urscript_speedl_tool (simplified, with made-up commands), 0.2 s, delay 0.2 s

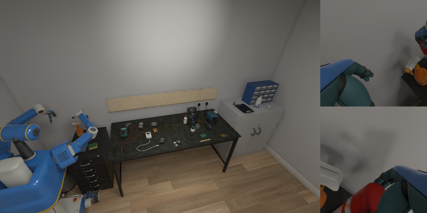R -940 1123 1430, 0 100 0, -12 0 99, 58, tips 15 10 125, 21 82 125, 4 82 125. L -1147 927 1228, 0 100 0, 26 0 -97, 96, tips 15 12 123, 21 -106 124, 4 -106 125. Base. Camera 1328, 0 53 85, 100 0 0

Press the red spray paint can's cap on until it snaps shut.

right: speedl(in_tool([-0.001, 0.001, 0.043, 0.00, 0.00, 0.00]), a=5)
right: rq_move(142)
right: set_thumb([0.000, 0.000, 0.000])
right: set_index([0.000, 0.000, 0.000])
right: set_middle([0.000, 0.000, 0.000])
left: speedl(in_tool([0.000, 0.000, 0.000, 0.00, 0.00, 0.00]), a=5)
left: rq_move(0)
left: set_thumb([0.000, 0.000, 0.000])
left: set_index([0.000, 0.000, 0.000])
left: set_middle([0.000, 0.000, 0.000])
set_base([0.000, 0.000, 0.00])
